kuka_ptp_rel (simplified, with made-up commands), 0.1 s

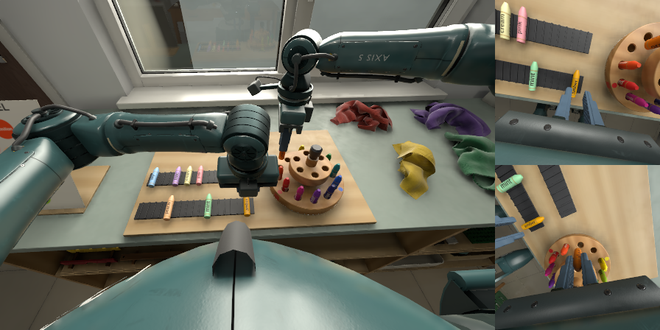R joints 105 32 -104 97 -75 83 -18, 460 -115 142, -4 2 -100, 99 -16 -4, 14. L joints 80 14 -84 116 72 -98 99, 350 -18 96, 19 -2 -98, -3 -100 2, 21. Torso joints 281. Base. Head -3 49. Camera 107 -4 466, 66 -3 -75, -5 -100 0

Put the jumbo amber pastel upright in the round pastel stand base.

R: PTP_REL {A1 -0.32, A2 0.06, A3 -0.49, A4 0.79, A5 -1.38, A6 -0.83, A7 0.68}
R: GRIP(9.1)
L: PTP_REL {A1 -1.29, A2 0.36, A3 -0.02, A4 -1.28, A5 1.35, A6 0.47, A7 -0.96}
